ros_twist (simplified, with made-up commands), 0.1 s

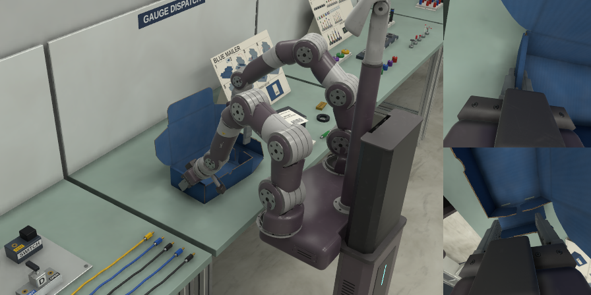R 441 -129 129, 2 3 -100, 99 -15 1, 75. L 478 117 33, 63 -5 -77, -7 -100 0, 14. Base. Camera -586 1309 1174, 52 -67 -53, -79 -62 2

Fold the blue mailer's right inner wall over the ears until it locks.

right_twist: {linear: {x: -0.004, y: -0.077, z: 0.066}, angular: {x: 0.56, y: -0.24, z: -1.42}}
right_gripper: {position: 0.075}
left_twist: {linear: {x: 0.000, y: 0.000, z: 0.000}, angular: {x: 0.00, y: 0.00, z: 0.00}}
left_gripper: {position: 0.011}
cmd_vel: {linear: {x: 0.000, y: 0.000}, angular: {z: 0.00}}
